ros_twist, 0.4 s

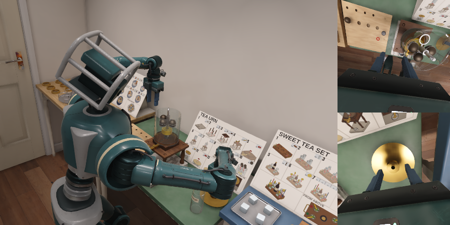R 524 -193 56, 1 0 -100, 21 -98 0, 60. L 381 226 364, 0 0 -100, 21 -98 0, 47. Base. Camera -192 -809 907, 49 74 -45, 85 -52 7

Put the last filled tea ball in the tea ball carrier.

right_twist: {linear: {x: 0.000, y: 0.000, z: 0.000}, angular: {x: 0.00, y: 0.00, z: 0.00}}
right_gripper: {position: 0.060}
left_twist: {linear: {x: -0.018, y: 0.183, z: -0.155}, angular: {x: 0.00, y: 0.00, z: 0.00}}
left_gripper: {position: 0.047}
cmd_vel: {linear: {x: 0.000, y: 0.000}, angular: {z: 0.000}}
